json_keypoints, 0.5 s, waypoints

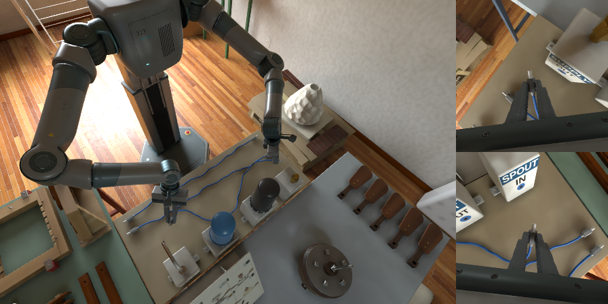R 612 -368 81, 24 -33 -91, -75 -66 4, 16. L 728 181 84, 24 19 -95, 62 -79 0, 16. Base. Camera 901 -400 1017, -33 40 -85, 70 72 6
{"right": {"points": [583.1, -328.4, 190.6, 625.8, -356.0, 80.4, 598.7, -379.9, 81.8]}, "left": {"points": [699.2, 158.4, 198.0, 738.9, 166.7, 83.6, 716.6, 195.2, 83.7]}, "base": [0.0, 0.0, 0.000]}

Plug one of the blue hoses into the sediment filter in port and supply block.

{"right": {"points": [601.3, -252.0, 181.6, 642.6, -283.2, 72.9, 633.9, -300.8, 76.4]}, "left": {"points": [671.1, 152.5, 189.0, 716.1, 154.3, 77.3, 710.9, 173.6, 77.3]}, "base": [0.2, -0.2, 0.000]}
